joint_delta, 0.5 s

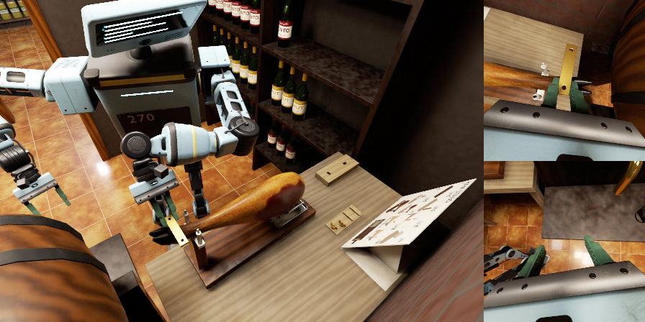R joints 18 108 -37 134 -106 22 8, 338 -368 175, 42 32 -85, 61 -79 1, 75. L joints 98 10 -73 91 -137 110 91, 563 47 339, 58 25 -78, 41 -91 1, 21. Torso joints 489. Base. Camera 984 152 942, -70 15 -70, 20 98 1

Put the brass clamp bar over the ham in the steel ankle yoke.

R499500500499503499497500 L566597399652610473616479 B500500500
